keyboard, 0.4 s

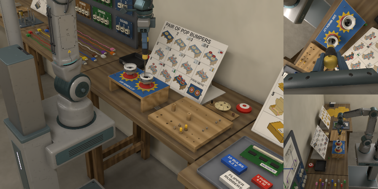R 21 555 1297, 4 100 -1, 10 1 99, 31. Base. Camera 821, 1 53 85, 100 -1 0

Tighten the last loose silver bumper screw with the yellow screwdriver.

> r1 e47 x9
